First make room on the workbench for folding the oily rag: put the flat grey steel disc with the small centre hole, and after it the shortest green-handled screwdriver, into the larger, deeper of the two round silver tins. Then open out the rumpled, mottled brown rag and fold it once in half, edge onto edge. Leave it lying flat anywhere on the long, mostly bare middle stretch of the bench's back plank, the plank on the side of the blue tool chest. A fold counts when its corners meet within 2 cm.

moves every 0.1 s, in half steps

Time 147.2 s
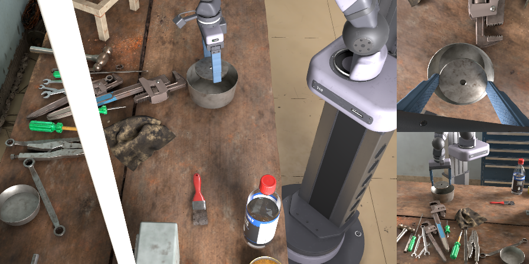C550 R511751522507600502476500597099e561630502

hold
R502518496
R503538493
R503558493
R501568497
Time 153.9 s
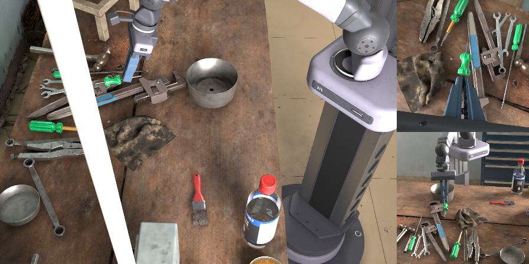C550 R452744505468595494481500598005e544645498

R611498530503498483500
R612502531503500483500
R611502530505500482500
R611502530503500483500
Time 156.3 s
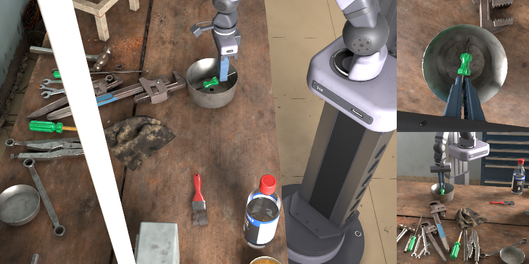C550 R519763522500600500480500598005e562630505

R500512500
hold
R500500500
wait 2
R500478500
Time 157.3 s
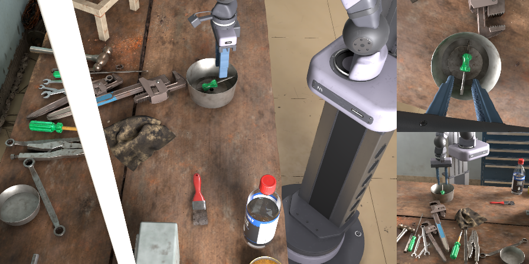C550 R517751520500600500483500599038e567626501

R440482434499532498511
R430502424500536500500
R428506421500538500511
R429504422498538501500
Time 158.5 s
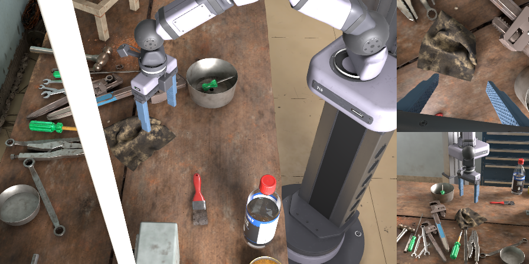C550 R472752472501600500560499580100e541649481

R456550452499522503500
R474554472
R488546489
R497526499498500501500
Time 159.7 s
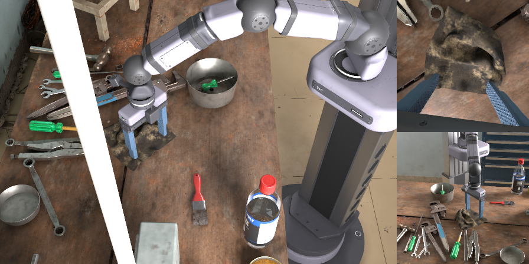C550 R465772465500600500568500573100e533666477

R500526500500498500500
R510514501500492500500
R522504500501486502504
R537500502501476502500
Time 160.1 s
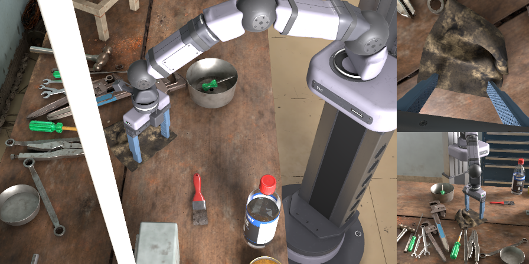C550 R469774465500600500562500578104e533665476

R550500503500468500504
R554500505500466500500
R555500507500464500500
R555500511500464500500
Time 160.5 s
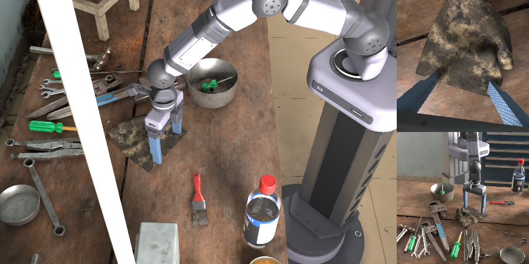C550 R480774466499600500539500592107e538655477

R553500515499464498500
R552500521499464498500
R555500526502466499503
R567500532502472499500
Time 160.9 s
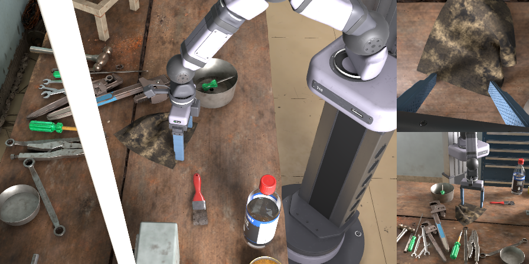C550 R492774471500600500514500599110e542647478

R575500534500478500500
R581502535
R587502533
R592502523501504497500
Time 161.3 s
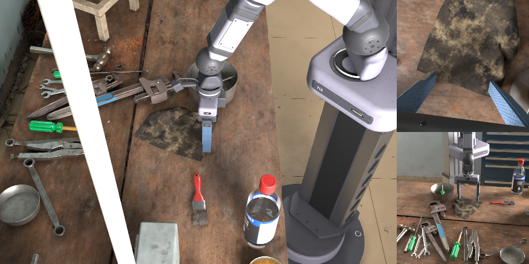C550 R510774478499600500507500600110e549639482

R595502509
R594502490
R592502475500498500500
R585502458
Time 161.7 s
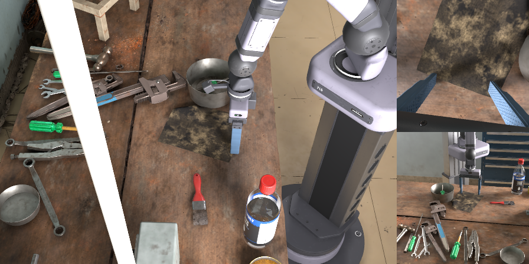C550 R530774475499600500507500600110e556632481

R577502446501504497500
R563502439501516497500
R549502436499522498500
R534502446499522498500
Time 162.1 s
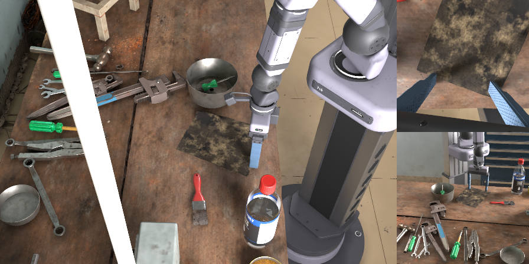C550 R542774462499600500519500598110e562630472

R521502462499518498500
R508502480
hold
hold
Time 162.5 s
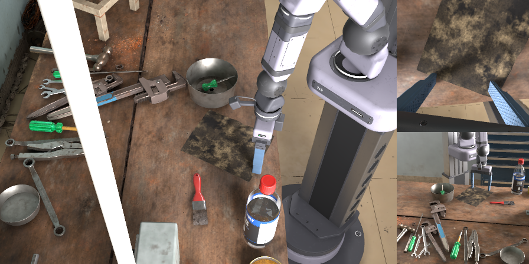C550 R544774459500600500524500597110e564630468

hold
hold
R499494498
R497486499500498500490
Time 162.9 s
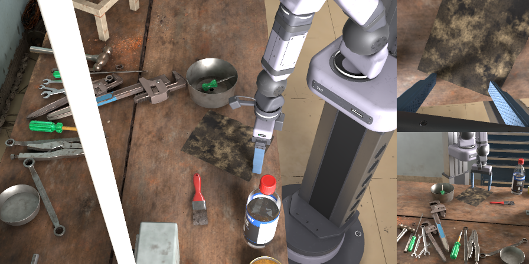C550 R544773458500600500524500597110e564630469

R496478501500484500500
R494474502500470500488
R492472503500464500500
R492476503500458500480
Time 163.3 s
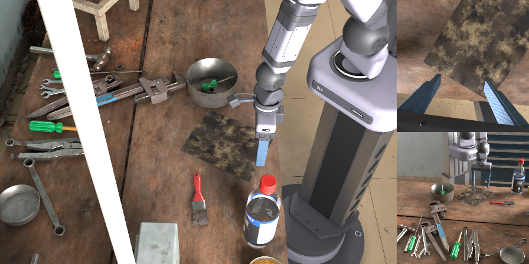C550 R543768459500600500503500600076e568626471

R496484501500438500500
R498494501500420500481
R500500500500410500500
R500502500500408500480
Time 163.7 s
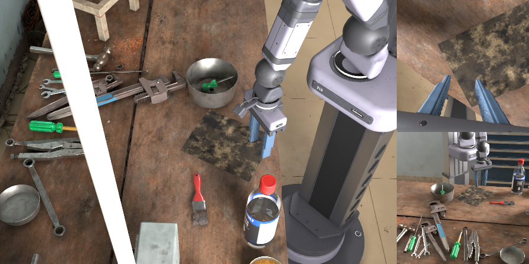C550 R542767459500600500446500584037e570625472

R500500500500408500500
R500500500500414500500
R500500500500446500500
R500500500500480500500
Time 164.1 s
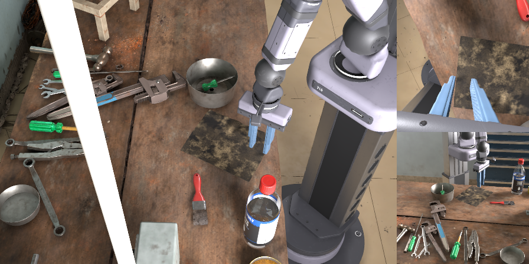C550 R542767459500600500413500549032e570625472

hold
hold
R498512497500498500500
R494524494500496500500
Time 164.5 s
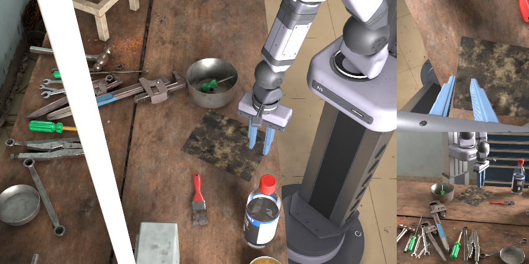C550 R542768459500600500412500547032e569626472

R494528494
R497526495500498500500
R499524498
R500520500
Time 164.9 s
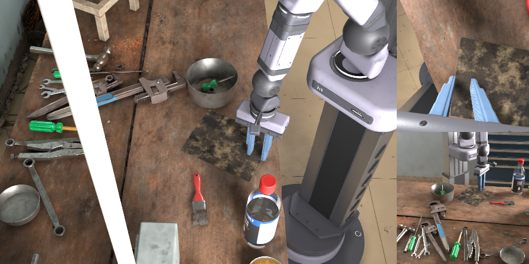C550 R542774458500600500411500546032e564630469

hold
R500504500500500500491
R497504502
R492502506500500500490
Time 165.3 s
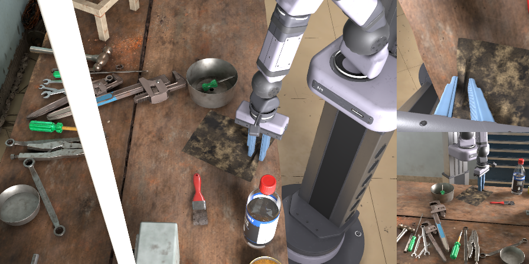C550 R541774458500600500411500546013e562631469

R487502506
R487502506500500500493
R489502505
R490502507
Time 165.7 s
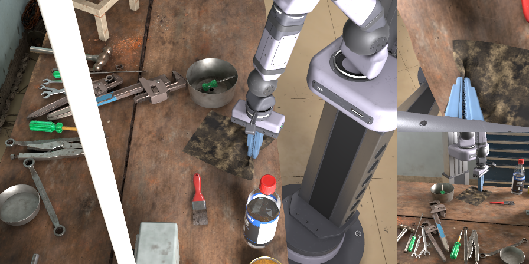C550 R539774459500600500411500546003e561631470

R490498507498502494500
R492492506494500487500
R491484504487500477500
R489476502483500471500
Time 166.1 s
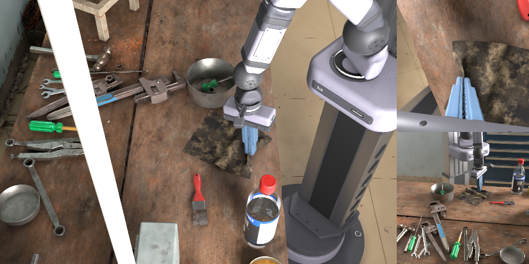C550 R537772460513599494412514546003e559632473

R488476503481500467500
R487482506481500467500
R486486507481500467500
R484486508482500469500
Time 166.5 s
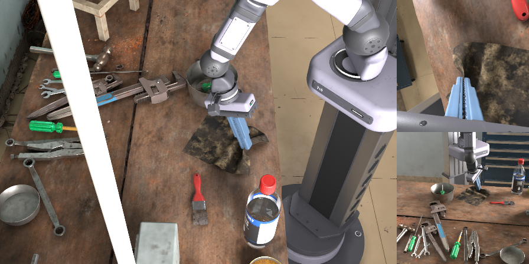C550 R534768462536591480419541542003e550637481

R484486508483500468500
R484486508482500466500
R473486513482500466500
R458488523482500469500
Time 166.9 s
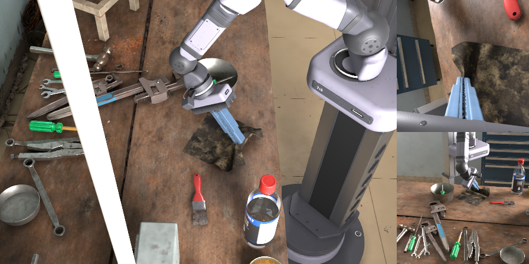C550 R529765465556576469432564535003e539650487

R439494535488500479500
R425502543495500489500
R421514540
R426524540
